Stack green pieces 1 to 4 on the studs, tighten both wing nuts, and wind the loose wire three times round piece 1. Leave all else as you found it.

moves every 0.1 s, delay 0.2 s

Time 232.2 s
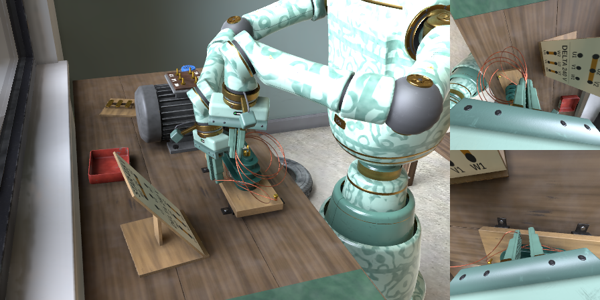C530 R495664502512599489450516585016e508591576 L506623457496599514401495510002e573577418

R499487502500499500500
R500495501
hold
hold
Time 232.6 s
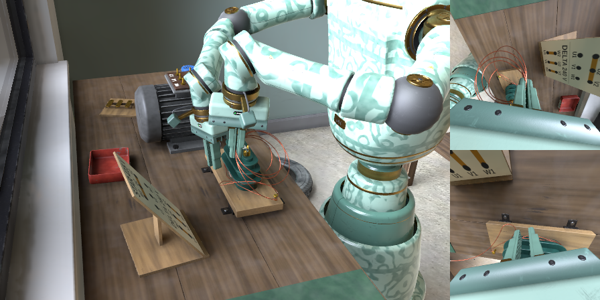C530 R494657503512599489448516584016e507587577 L506623457496599514401495510002e573577418

hold
hold
R500498501500499500514
R499495502499498500500
R497491504499496501500
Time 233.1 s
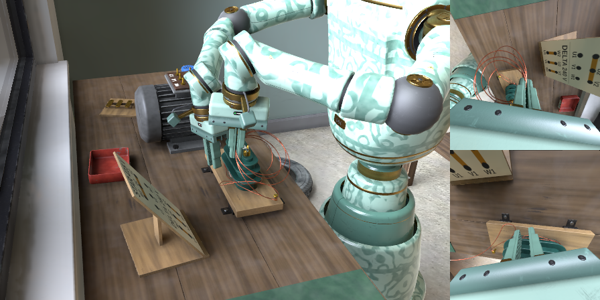C530 R494656503512599489447516584030e507587577 L506623457496599514401495510002e573577418

R494483509498492502500
R492475513497489503500
R489469517496485503500
R488466520497483503504e493481523
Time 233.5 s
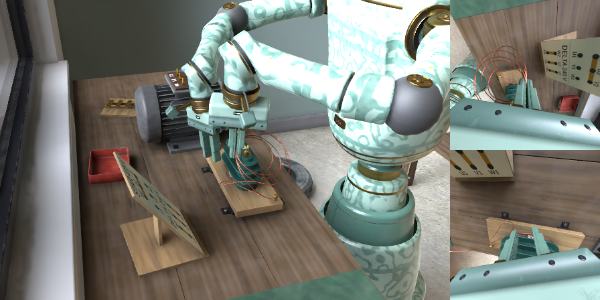C530 R492650506511599487438517577030e505584582 L506623457496599514401495510002e573577418

R490466524498483503500 L498498501499502500500
R494467527498483504500 L496495502499506501500
R497469532499482504500 L491491504499511501500
R499471536500482504500 L487488505499514502500
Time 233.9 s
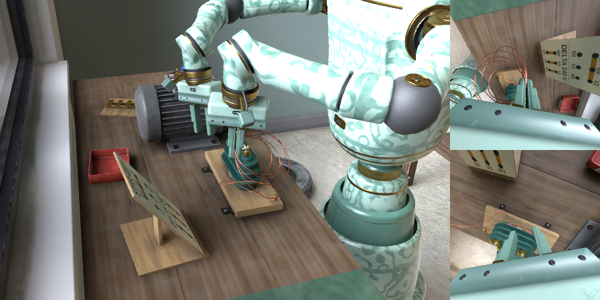C530 R487635516509599485420516558034e502576594 L505622457496599513401494514002e572576419

R501473538501482504500 L484486505498517502500
R502474538501482504500 L483486506498518502500
R501473538501482504500 L483486506498518502500
R501473539501482503500 L483486507498518503500
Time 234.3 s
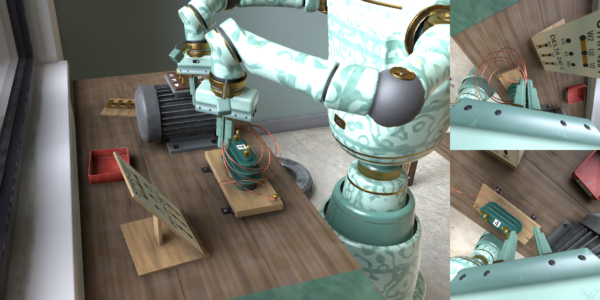C530 R487623532506599487407510535034e503570609 L498617459497599512407493537002e565575423

R502475541501483503500 L484487508497519503500
R503477544502483503500 L484490510497518504500
R504482547503485503500 L484492512498518504500
R505487549503487502500 L484493514498518504500
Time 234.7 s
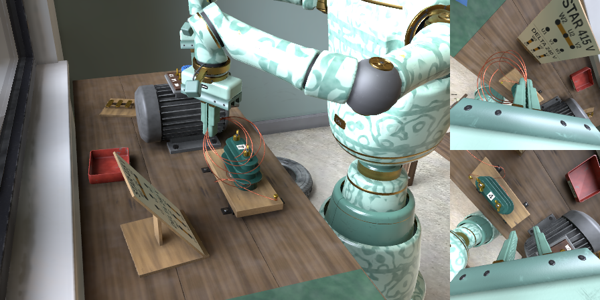C530 R488613549503599489401504509034e506566625 L491612463496599509421491561002e558573430

R505491551503488501500 L483493514498518505500
R506492552504488501500 L483493514498518505500
R506493552504489501500 L484494515498518505500
R506493551504489501500 L485494517497518505500
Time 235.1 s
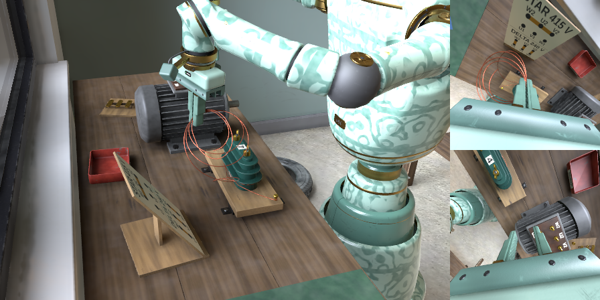C530 R490608571502600494400501490034e514564641 L483609469493599508442489580002e552573437

R506494547504490501500 L485495519497518505500
R505495541503492501500 L486496522497517505500
R503496529503494500500 L486497524497517505500
R502498518502496500500 L487497525496518505500
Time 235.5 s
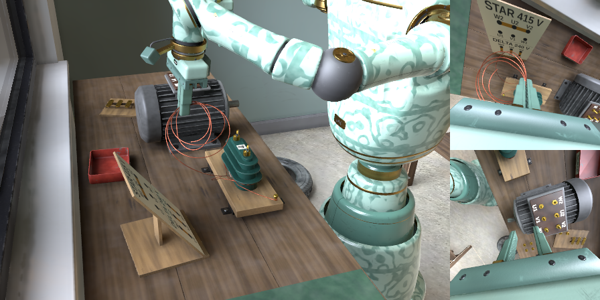C530 R493605590500600498403499476034e525565655 L477607477488599507466489593002e547574445

R501499508 L487497527496518505500
L487498529497517505500
L487500535498517505500
L487502541498518504500
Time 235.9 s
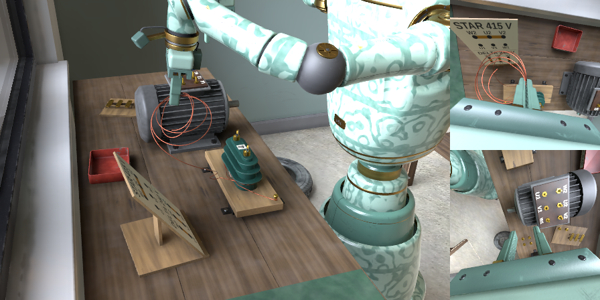C530 R493605595500600499404500472034e528565658 L471606489484599506492493599002e542574455

L489504547498518504500
L491505551498517504500
L496506551498515503500
L502507551498514503500
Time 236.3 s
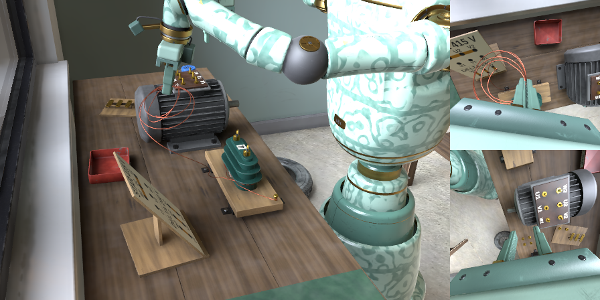C530 R493605595500600500404500472034e527565657 L466608508481598507519496598002e538575470

L508508550498512502500
L514507549498511501500
L520507546499510501500
L527507544500509500500e500505512
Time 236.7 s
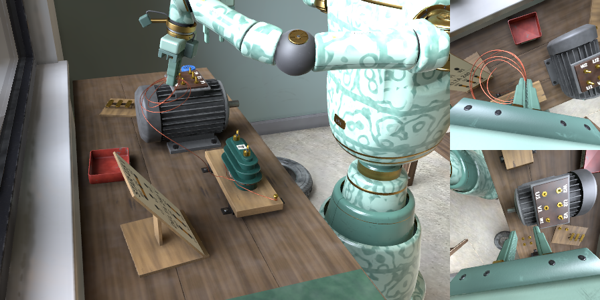C530 R493605595500600500404500472034e527565657 L469612530480598508537500593002e536576483

L533507540500507499500
L537506536499505498500
L541508530499503497500
L545510525500502496500
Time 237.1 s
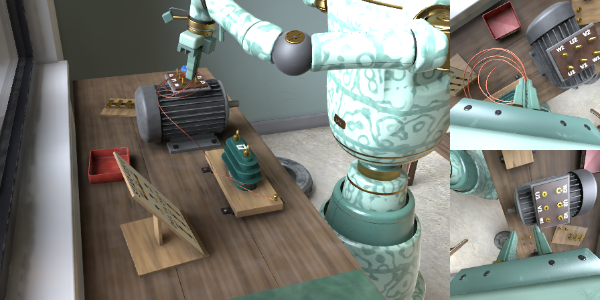C530 R493605595500600500404500472034e527565657 L482615547481598509547501589002e537579488

L548513518500500495500
L549515512499498494500
L550518505498497493500
L550521499498495493500
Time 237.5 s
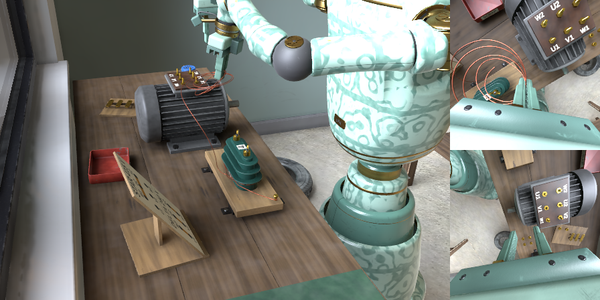C530 R493605595500600499404500472034e527565657 L502620556486599508547499588002e537582486

L548523493498493493500
L547524489498491493500
L545526486498490494500
L542528484498489495500
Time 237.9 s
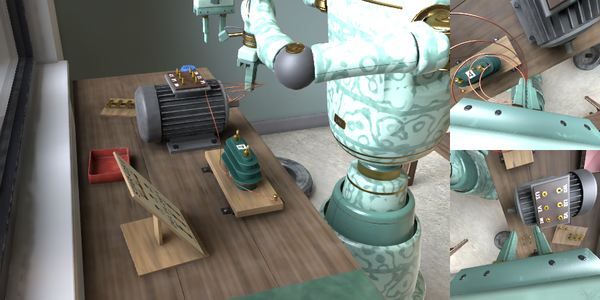C530 R493605595500600499404500472034e527565657 L523630554494600505539498592002e538585481

L536528483497489496500
L529526483497490497500
L520519487498493498500
L512511492499495499500
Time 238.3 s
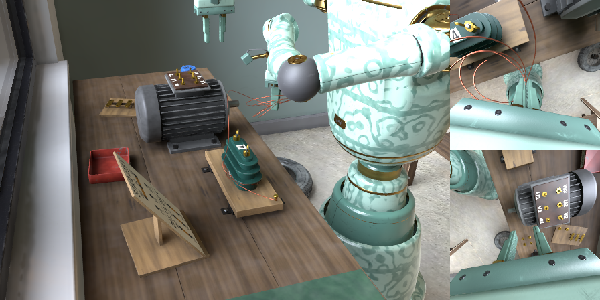C530 R493605595500600499404500472034e527565657 L538642548499600501525499597002e539589474

L506505496
hold
hold
hold
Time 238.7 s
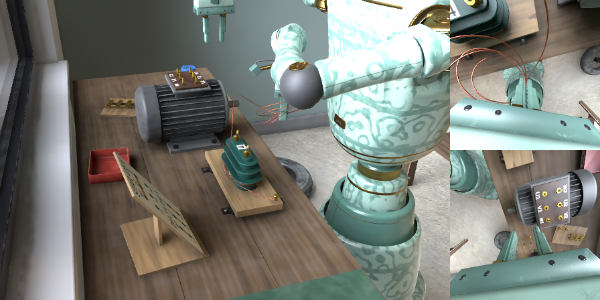C530 R493605595500600499404500472034e527565657 L541645545500600500520500598002e540591473

hold
R500500495500500500497
R498500487500501500497
R496499475500503500500
R495499465500504500500
R494499457500505500500
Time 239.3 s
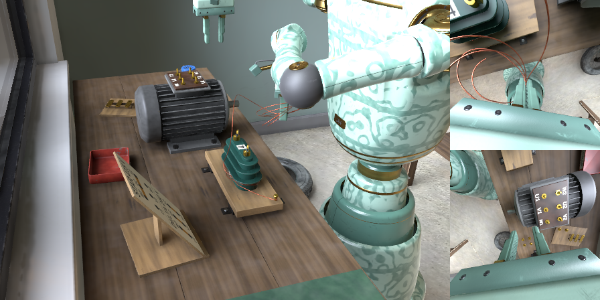C530 R492605591500600499404500474031e524564653 L541645546500600500520500598002e540591473

R494499453500506501500
R493499451500506501500
R494500451499505500500
R496501452500506500500
